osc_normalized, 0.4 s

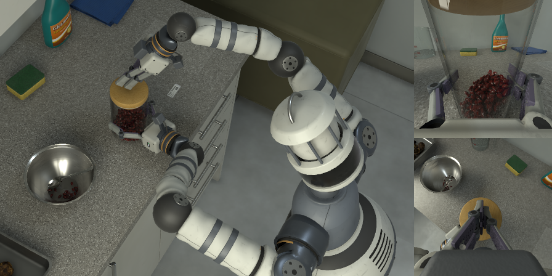R 594 -30 210, 46 34 -82, 59 -81 0, 0. L 599 -34 62, 97 -19 -12, -19 -98 0, 97. Camera -9 906 1588, 21 -53 -82, -88 -47 8

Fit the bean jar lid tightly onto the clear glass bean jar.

[-0.002, 0.000, -0.095, 0.000, 0.000, 0.000, 1.00, 0.000, 0.000, 0.000, 0.000, 0.000, 0.000, -0.43]
